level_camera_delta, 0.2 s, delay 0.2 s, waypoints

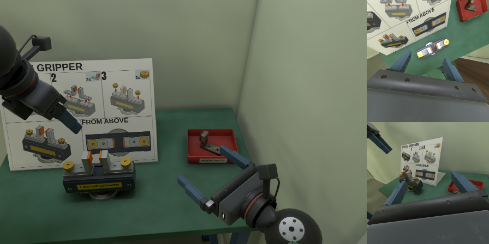R 53 463 388, -64 7 76, 76 -4 64, 110. L -249 391 450, 18 92 34, 85 3 -53, 81. Camera 1539, 1 66 75, 100 -2 0

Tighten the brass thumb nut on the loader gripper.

done
